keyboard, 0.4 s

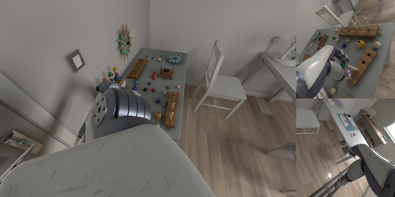R 517 194 174, 0 100 0, 94 0 33, 96, tips 15 -12 123, 21 106 124, 4 106 125, -13 107 122, -28 104 102. L -74 534 411, 0 100 0, -80 0 -60, 22, tips 15 -28 124, 24 -65 125, 6 -65 125, -10 -40 66, -22 -39 59. Base. Head 71 48. Camera 1435, 0 75 67, 100 0 0

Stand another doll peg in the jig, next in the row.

L> f23 x11 thumb 0 -4 0 index 0 6 0 middle 0 5 0
